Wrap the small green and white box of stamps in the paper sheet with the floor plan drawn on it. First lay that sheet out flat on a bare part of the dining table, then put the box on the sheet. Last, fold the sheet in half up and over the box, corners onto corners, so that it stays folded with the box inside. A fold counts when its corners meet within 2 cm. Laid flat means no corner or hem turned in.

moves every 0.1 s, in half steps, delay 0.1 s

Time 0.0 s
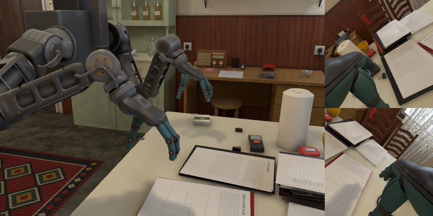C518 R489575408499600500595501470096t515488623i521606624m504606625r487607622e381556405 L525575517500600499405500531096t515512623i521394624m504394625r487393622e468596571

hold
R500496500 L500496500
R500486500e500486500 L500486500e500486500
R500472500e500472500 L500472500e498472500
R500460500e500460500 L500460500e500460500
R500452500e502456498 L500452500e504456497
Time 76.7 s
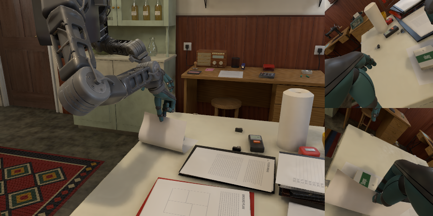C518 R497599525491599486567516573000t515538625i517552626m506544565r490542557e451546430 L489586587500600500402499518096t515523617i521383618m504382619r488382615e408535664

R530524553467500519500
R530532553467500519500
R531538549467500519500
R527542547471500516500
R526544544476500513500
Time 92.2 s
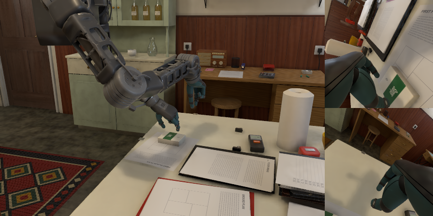C518 R529592549499600500550500586011t515528625i515565625m506543575r490540566e469548453 L504613536523588541413500550035t515488624i515419625m506456574r490460566e424567606

R497500455500498500500i500506500
R493502424500496500500
R492500404500494500500
R488502393500494500500t500499500
R477508395500494500500
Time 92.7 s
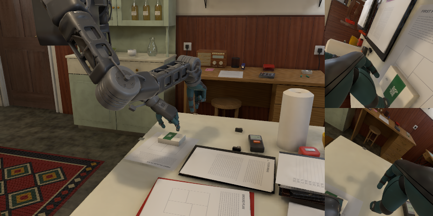C518 R528592531500600500548500588020t515522625i515571625m506543575r490540566e462544436 L504613535523589540413500550035t515488624i515419625m506456574r490460566e424567606

R462514405500496502500
R446520413500496502500
R435524420e442458427
R428526425498496500500
R425530434
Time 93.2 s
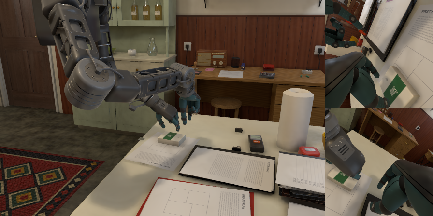C518 R515597507499600500544500590020t515522625i515571625m506543575r490540566e447534416 L504613536523589540413500550035t515488624i515419625m506456574r490460566e424567606

R421536446500496502500
R424540464
R429542485
R433544502
R436546511
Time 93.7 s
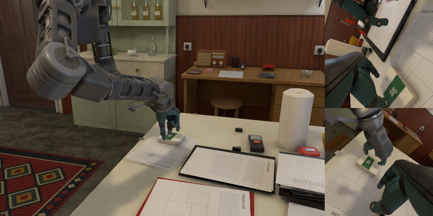C518 R495607497499600500542501591020t515522625i515571625m506543575r490540566e435528408 L504613535523589541413500550035t515488624i515419625m506456574r490460566e424567606

R437546513
R439546515
R450546513
R466546509
R483542506
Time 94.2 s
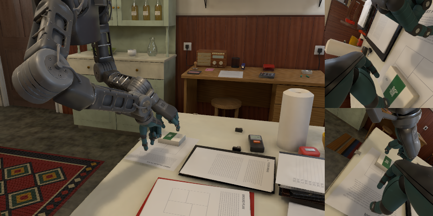C518 R480619500499600500542501591020t515522625i515571625m506543575r490540566e428532410 L504613536523588541413500550035t515488624i515419625m506456574r490460566e424567606

R491538505
R496532501
R498522500
R500510500
hold
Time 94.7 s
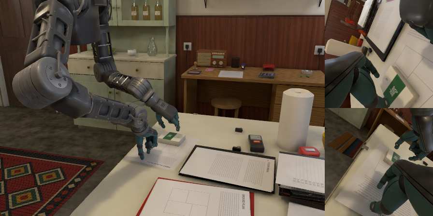C518 R478627500499600500542501591020t515522625i515571625m506543575r490540566e427536412 L504613536523588541413500550035t515488624i515419625m506456574r490460566e424567606

hold
R500502500
R500510500
R500520500
R500520500
R496518497
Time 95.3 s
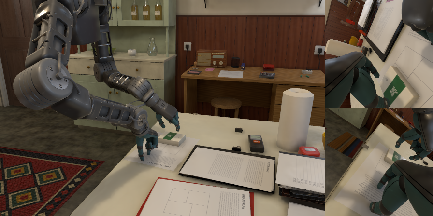C518 R479628501499600500543501590022t516520624i516571625m506543575r490540566e428537413 L504613535523589540413500550035t515488624i515419625m506456574r490460566e424567606

R496512497t499502500i499502501
R496510497t499503500
R494508501500502500500t499503500
R490508502500506500500
R485508508500510500500i500503500
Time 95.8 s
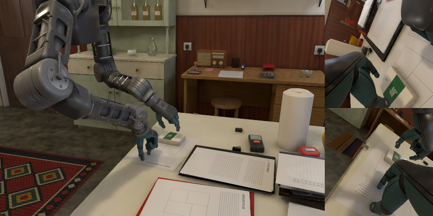C518 R478628501499600500544501590020t515522624i515570625m506543575r490540566e426537413 L504613535523588541413500550035t515488624i515419625m506456574r490460566e424567606

R480508513500512500500i500503500
R477508517500512502500i500503500
R478508515500512502500t503501500
R480508511500510500500t503500500
R485508508500508500500t503500500
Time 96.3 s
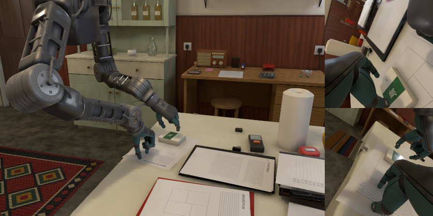C518 R475628504499600500553500585020t513523624i515573625m506543575r490540566e419540416 L504613535523588541413500550035t515488624i515419625m506456574r490460566e424567606

R489508504t503499500
Ri500500501
Rt503498501
Ri500500501
hold
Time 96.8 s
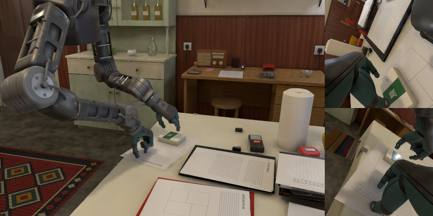C518 R474628505500600501555500584020t516523624i515572626m506543575r490540566e417541416 L504613535523588541413500550035t515488624i515419625m506456574r490460566e424567606

R494510499i501500500 L498500500
Rt501498500 L495502495495500503500
L490504488489502508500
Rt500498500 L487506482480504513500
Ri500500499 L483506475473504516500
L483510475471504518500
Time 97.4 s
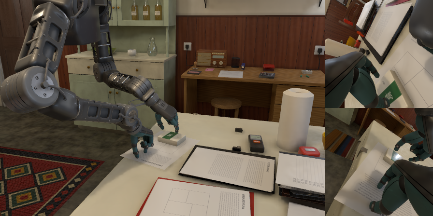C518 R474628505500600500555500584020t516522624i515572626m506543575r490540566e417541417 L502614532517594530414499552035t515488624i515419625m506456574r490460566e423567607

L483514477473504516500
Rt500497501 L490524486484502510500
Rt500501500i500498500m500500499r500500499 L495534493
Rt501506499i501494499m500500497r500500497 L498540498
Rt501506499 L500538502
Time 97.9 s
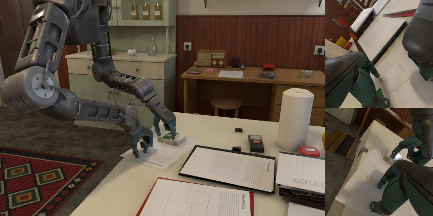C518 R474628505499600500555501584019t515523624i515571625m507543574r490540566e417541417 L499621527509598516416499554035t515488624i515419625m506456574r490460566e422567607

Rt501506499m500500497r500500497 L503528509
Rm500500497r500500497 L506514513
Rt500502501i499501501m500500497 L510506516
Rt500500501m500500497r500501498 L510502514
Ri499502501m500501499 L508500513
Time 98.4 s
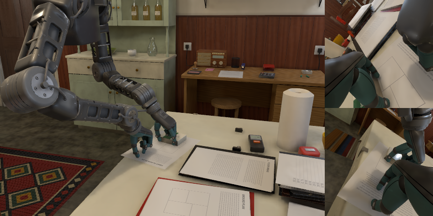C518 R473628505499600500555501584012t515528623i516566624m507543569r490540561e417541417 L500626529509598516416499554035t515488624i515419625m506456574r490460566e422567609

Ri500501500r500501500 L506500513
Rm500500502r500500502 L506500511
L505500509
Rm500500503r500499502
hold
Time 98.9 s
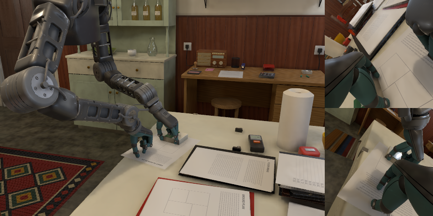C518 R473628505499600500555501584013t515527624i516567625m507543570r490541562e417541417 L502626532509598516416499554035t515488624i515419625m506456574r490460566e423566610

Rr500500502
Rt500499501i499501501m500500501
Rr500500501
Rm500500501 L500498500
Rt500501500i500500501 L497496495
L495490493
Ri500499500 L493476493
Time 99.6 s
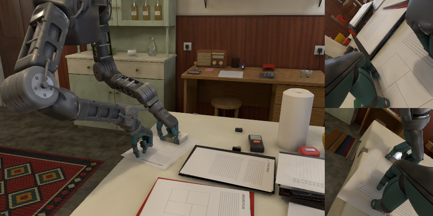C518 R473628505499600500555500584013t515527624i515567626m507544572r490541564e417541417 L502625531509598516416499554035t515488624i515419625m506456574r490460566e423566610

Rt500502500 L491460495
L491448505500500502500e500498514
L491440521498500502500e500496528
Rr500500501 L494438554493498503500
L492444584491494507500
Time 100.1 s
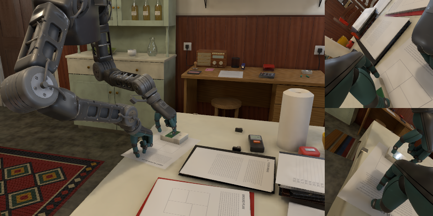C518 R473628505499600500555500584012t515528624i515567625m507544572r490541564e417541417 L499613533508599514416500554035t515488624i515419625m506456574r490460566e421565616

L491450600489492506500
L493452602489492506500
L493454602487494506500
L493456602489492506500
L494464604491484505500
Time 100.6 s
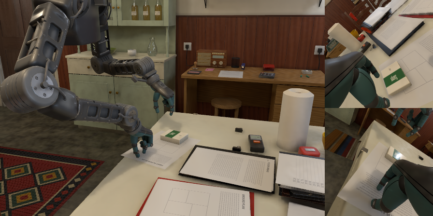C518 R473628505499600500555500584012t515528624i515567625m507544572r490541565e417541416 L497600559502600503412500548035t515488624i515419625m506456574r490460566e413556640

L496472605495474503500
L496478607498468502500
L497484603500464500500
L497488585502470498500
L499492561502478500500
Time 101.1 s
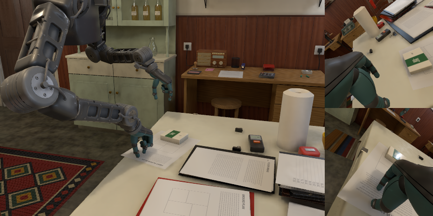C518 R473628505499600500555500584012t515528624i515567625m507544572r490541565e417541416 L496593587500600500403500524035t515488624i515419625m506456574r490460566e402545653

L499496532
L499500510500496500500
L500500500
L500500500
R498508498
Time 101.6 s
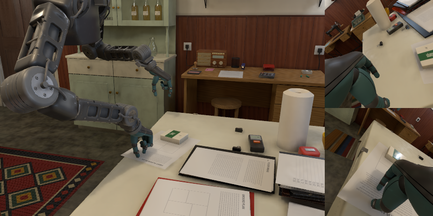C518 R473628505499600500555500584012t515528624i515567625m507544572r490541565e417541417 L495592592500600500401500517035t515488624i515419625m506456574r490460566e400543654

R496498497
R496484499
R488470500505502495500t500494500i500504500m499500502r500500501
R480464501512506490500t500493500i500505500
R465470503521510483500
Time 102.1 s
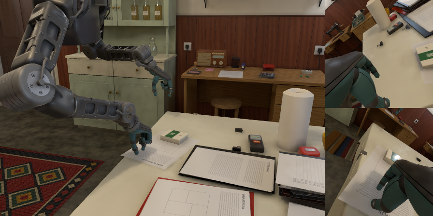C518 R471623505503600504556495582017t515525624i515569625m506544574r490541566e413537414 L495592592500600500401500517035t515488624i515419625m506456574r490460566e400543654

R457476504525512480500
R451482505528512478500
R451482505528512476500
R451484505528512476500
R451486505528514478500
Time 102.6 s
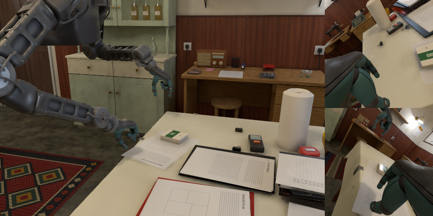C518 R460617507524593527561464571020t515522624i515571625m506544574r490541566e387531419 L495592592500600500401500517035t515488624i515419625m506456574r490460566e400543654

R455494503526514478500
R463502503526512476500
R474520500526512474500
R484538500524510473500
R492546501519508481500
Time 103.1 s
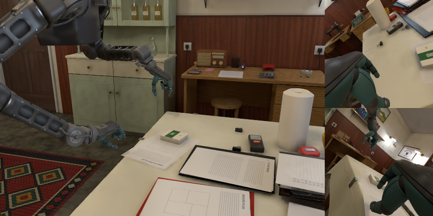C518 R452619507548577543557436552020t515522624i515571625m506544574r490541566e372533434 L495592592500600500401500517035t515488624i515419625m506456574r490460566e400543654

R498548502512504488500
R504548501505502495500
R508546503
R518528505
R529510506
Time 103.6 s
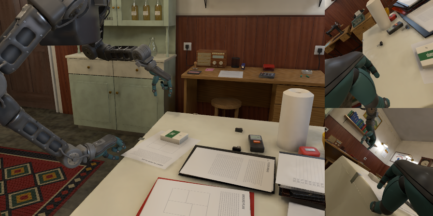C518 R453631508553571546554430547020t515522624i515571625m506544574r490541566e376542440 L495592593500600500401500517035t515488624i515419625m506456574r490460566e400543654

R536496505
R531488507
R519480505
R508472501
R513474492498496500500
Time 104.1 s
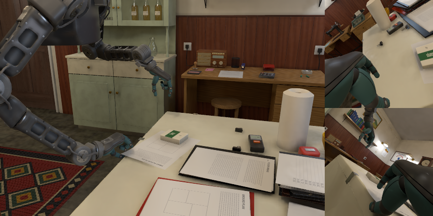C518 R460627510553572546554430547022t516521625i515571625m506544574r490541566e378542439 L495592593500600500401500517035t515488624i515419625m506456574r490460566e400543654

R525480483498490502500
R538488477495484503500
R547494471495482503500
R556496464494482501500t490505500
R565498457494482499500t485506500
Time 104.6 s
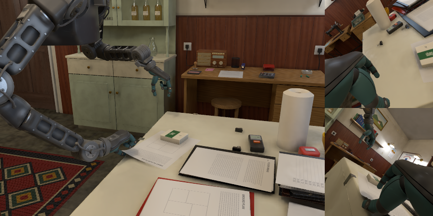C518 R464624506542575551551434555025t537517624i515571625m506544574r490541566e388540427 L494592593500600500401500517035t515488624i515419625m506456574r490460566e400543654

R572498450494482497500t478507501
R575498445492482497500t469508501
R575496445491484495500t460510502
R575494446491488491500t452511503
R525500482t483503498
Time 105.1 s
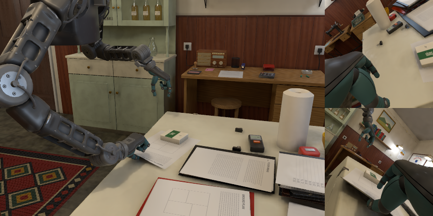C518 R479624496535577553543436564017t511526623i515571625m506544574r490541566e404539417 L497592592501600500401501517035t515488624i515419625m506456574r490460566e400543654

Rt501497501
R491502503498500500500t507495502
Rt508496501
hold
hold
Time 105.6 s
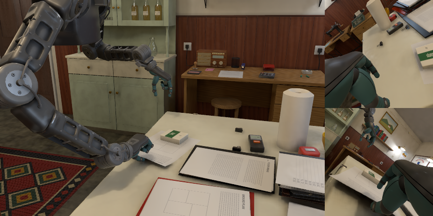C518 R478624496535577553542436564021t515522624i515571625m506544574r490541566e405539417 L496592592500600500401500517035t515488624i515419625m506456574r490460566e400543654

hold
hold
hold
hold
hold
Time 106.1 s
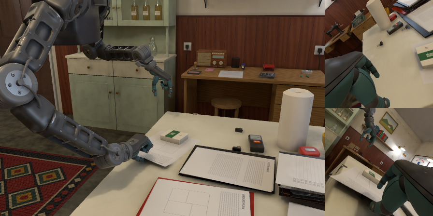C518 R478624496535577553542436565021t515522624i515571625m506544574r490541566e405539417 L495592592500600500401500517035t515488624i515419625m506456574r490460566e400543654

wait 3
Rt500505500i500495500
hold
Ri500495500
Rt500503500i500495500
Rt500503500i500495500
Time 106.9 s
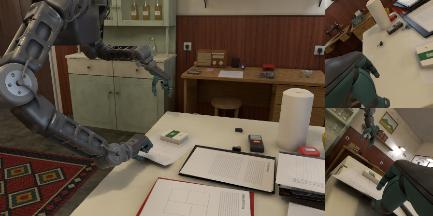C518 R478624496535577553542436565013t515527624i516566626m506544574r490541566e405539417 L495592592500600500401500517035t515488624i515419625m506456574r490460566e400543654

Rt500503500i500495500
Rt499503500i500494500
Rt499504500i500494500
Ri501494500
Rt500504500i501494500
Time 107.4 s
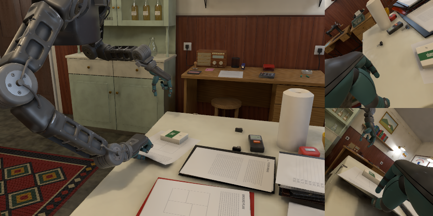C518 R478624496535577553542436565004t515532624i516557626m506544574r490541566e405539417 L495592592500600500401500517035t515488624i515419625m506456574r490460566e400543654

Rt501504500i501494499
Rt500504500i500494499
Rt500504500i500495499
Rt500504500i501496499
Rt500505500i501496499
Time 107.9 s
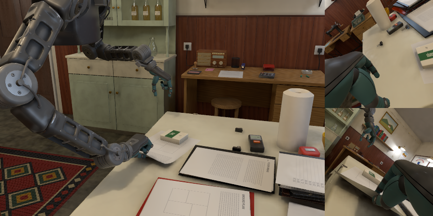C518 R478624496535577553542436565000t515536625i517551625m506544574r490541566e405539417 L495592592500600500401500517035t515488624i515419625m506456574r490460566e400543654

Rt500506500
Rt500507500
Rt500504499i500496499
Rt501509497i501491497m501500498r500500498
Rt501511496i501489496m501500497r500500497
Rm500500497
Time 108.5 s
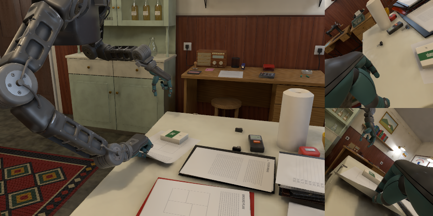C518 R478624496535577553542436565000t514537626i517551626m506544573r490541565e405539417 L495592592500600500401500517035t515488624i515419625m506456574r490460566e400543654

Rm500500497r500500497
Rt501513496i502490496m500500497r500500497
R502494502500500502500m500500497
R507482509497502504500t501514496m500500497r500500497
R512466514495504507500m500500497
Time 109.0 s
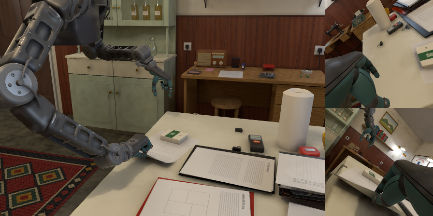C518 R478623496534578553543437565000t515536626i517550625m506544568r490541561e405538416 L495592592500600500401500517035t515488624i515419625m506456574r490460566e400543654

R515450522492506511500m500500497r500501498
R520442527488508514500m500501498
R523440534483508516500r500501499
R527444538481506517500r500501499
R530450543477506519500
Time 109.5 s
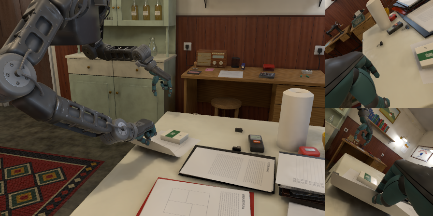C518 R483610503527587542554450568000t515536626i517550625m506545565r490542558e411531409 L495592592500600500401500517035t515488624i515419625m506456574r490460566e400543654

R534456545473506520500
R533462547470506522500
R534468545470506522500
R532476545471504520500
R529484547469502520500
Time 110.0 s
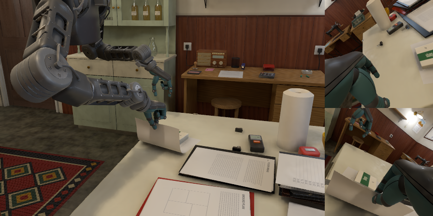C518 R491600515511598517564480574000t515536626i517550625m506545565r490542557e435533411 L495592592500600500401500517035t515488624i515419625m506456574r490460566e400543654

R531490547469500520500
R533494547471500520500
R531498547471500520500
R529504547469500520500
R531512547469500520500
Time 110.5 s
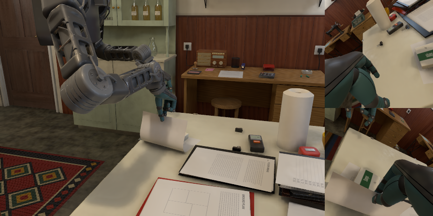C518 R498599526493599489565513575000t515536626i517550625m506545565r490542557e455545431 L495592592500600500401500517035t515488624i515419625m506456574r490460566e400543654

R533520549469500520500
R531528549469500520500
R531532549471500518500
R529536547473500516500
R530536545476500515500
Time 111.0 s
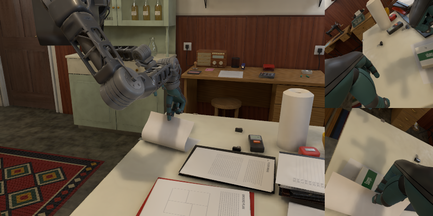C518 R505605538476589463559544567000t515536626i517550625m506545565r490542557e471549459 L495592592500600500401500517035t515488624i515419625m506456574r490460566e400543654

R530534545482500511500
R530534545487500508500
R528536541487500506500
R523534536489500506500
R517532525491500505500
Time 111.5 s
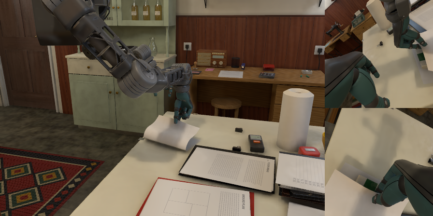C518 R513614550467579449554560559000t515536626i517550625m506545565r490542557e477546482 L495592592500600500401500517035t515488624i515419625m506456574r490460566e400543654

R510528516493500503500
R507522509496500501500
R505514505e508490515
Re508494503
R500502500500500500500
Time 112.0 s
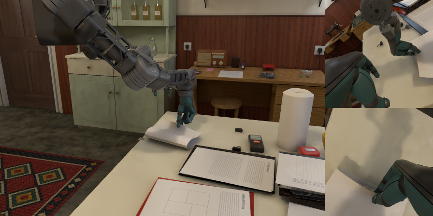C518 R515620553465576445552564556000t515536626i517550625m506545565r490542557e478544489 L495592593500600500401500517035t515488624i515419625m506456574r490460566e400543654

hold
hold
hold
L488504488500508500500
L473510476500516500500
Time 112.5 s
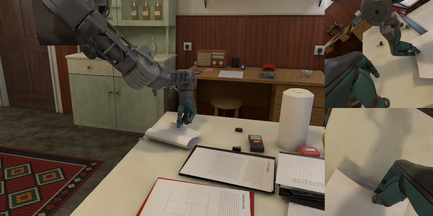C518 R515620553465576445552564556000t515536626i517550625m506545565r490542557e478544489 L495592592500600500401500517035t515488624i515419625m506456574r490460566e400543654

R500500500 L457514461500524500500
L447518452500532500500
L441518447500536500500
L444518445502534500500
L456518443507530497500
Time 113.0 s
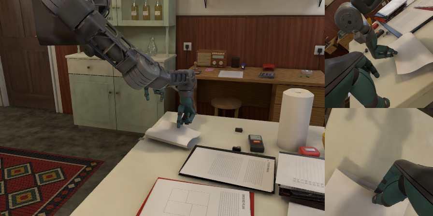C518 R515620553465576445552564556000t515536626i517550625m506545565r490542557e478544489 L482596581500600501409500542035t515488624i515419625m506456574r490460566e398540657

L471518437511522494500
L486518433520512489500
L499516429527504484500e497566413
L505514426529500482500
L509514427529500482500
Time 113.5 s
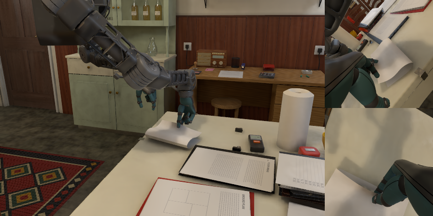C518 R515620553465576445552564556000t515536626i517550625m506545565r490542557e478544489 L478601564511598517416500554035t515488624i515419625m506456574r490460566e397554638

L513514429531500480500
L520514432529500482500
L540514437520500487500
L561516442511500492500
L579518447
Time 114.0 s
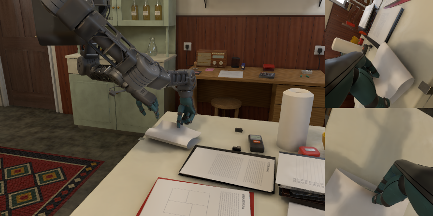C518 R514620553465576445552564556000t515536626i517550625m506545565r490542557e478544489 L486604546524589540416499553035t515488624i515419625m506456574r490460566e404564614

L586520454
L578526467
L562534481
L537540495
L517542507
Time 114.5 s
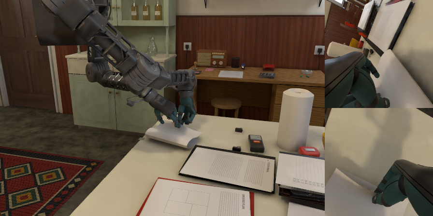C518 R515620553465576445552564556000t515536626i517550625m506545565r490542557e478544489 L505611537525588541416499553035t515488624i515419625m506456574r490460566e417567603

L506536511
L505526509
L503512505
L500504502
hold
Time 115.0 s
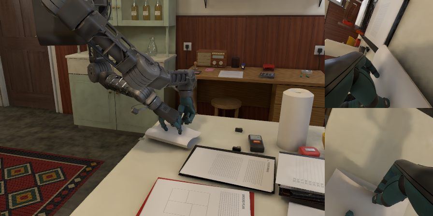C518 R515620553465576445552564556000t515536626i517550625m506545565r490542557e478544489 L507618539525588540416499554035t515488624i515419625m506456574r490460566e418567604

hold
hold
L500502500
L500506500
L500510500
L500510500
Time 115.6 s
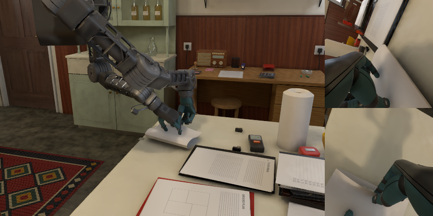C518 R515620553465576445552564556000t515536626i517550625m506545565r490542557e478544489 L506619539525588540416499554035t515488624i515419625m506456574r490460566e418567604

L500508500
L500508500
L500508500e508500503
L500500500
Le496500497
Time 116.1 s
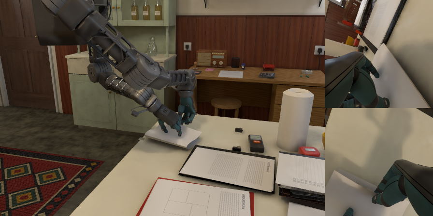C518 R515620553465576445552564556000t515536626i517550625m506545565r490542557e478544489 L507621539525588540416500554035t515488624i515420625m506456574r490460566e418567604

Li500499500
hold
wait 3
Rt501509497i501495498m500499502r500499501
Rt501500498i499505500m500499505r500499505
Rt500493499i497516501m500499508r500500506
